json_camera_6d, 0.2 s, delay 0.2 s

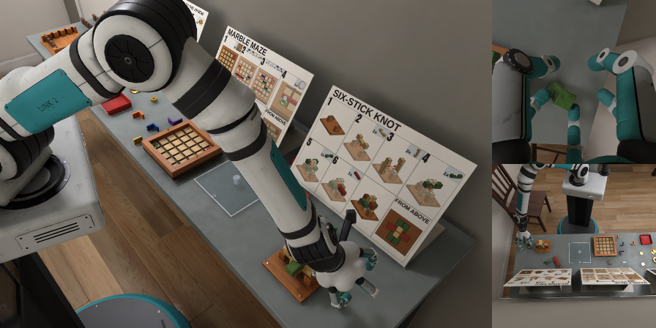R 230 245 846, 48 46 74, 15 79 -59, 66, tips 0 -41 147, 39 -13 147, 25 34 147, -24 33 147, -39 -13 147. Base. Camera 862, 0 -72 -69
{"arm": {"position": [0.230, 0.245, 0.846], "rotation": [0.864, -0.395, -0.311, 0.150, 0.792, -0.591], "gripper": 0.066, "thumb": [0.000, -0.041, 0.147], "index": [0.039, -0.013, 0.147], "middle": [0.025, 0.034, 0.147], "ring": [-0.024, 0.033, 0.147], "little": [-0.039, -0.013, 0.147]}, "base": [0.000, 0.000, 0.000]}

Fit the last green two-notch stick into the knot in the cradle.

{"arm": {"position": [0.230, 0.245, 0.846], "rotation": [0.864, -0.395, -0.311, 0.150, 0.792, -0.592], "gripper": 0.051, "thumb": [0.000, -0.033, 0.147], "index": [0.031, -0.010, 0.147], "middle": [0.020, 0.027, 0.147], "ring": [-0.020, 0.027, 0.147], "little": [-0.032, -0.011, 0.147]}, "base": [0.000, 0.000, 0.000]}
